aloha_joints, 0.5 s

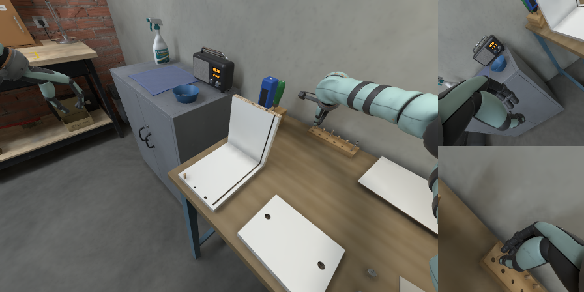R joints 93 76 -92 62 93 -78 96, 629 -554 65, 0 -2 -100, 51 -86 1, 3, tips 13 31 105, 20 47 106, 6 47 105. L joints 91 56 -47 56 126 -94 -1, 668 254 188, 0 0 -100, -66 75 0, 18, tips 13 -24 105, 20 -55 105, 6 -55 105. Torso joints 196. Base. Head -14 32. Camera 179 -23 441, 71 -20 -68, -24 -97 4
[1.591, 0.980, -0.825, 0.978, 2.191, -1.643, -0.019, 0.22, 0.013, -0.024, 0.105, 0.020, -0.055, 0.105, 0.006, -0.055, 0.105, 1.626, 1.323, -1.613, 1.080, 1.617, -1.355, 1.682, 0.04, 0.013, 0.031, 0.105, 0.020, 0.047, 0.106, 0.006, 0.047, 0.105, 0.196, 0.000, 0.000, 0.000, -0.245, 0.563]

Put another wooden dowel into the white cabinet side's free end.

[1.595, 0.982, -0.825, 0.980, 2.193, -1.646, -0.015, 0.22, 0.013, -0.024, 0.104, 0.020, -0.054, 0.105, 0.006, -0.055, 0.105, 1.899, 1.329, -1.633, 1.148, 1.692, -1.646, 1.487, 0.02, 0.013, 0.032, 0.104, 0.020, 0.047, 0.105, 0.006, 0.046, 0.105, 0.194, 0.000, 0.000, 0.000, -0.245, 0.563]
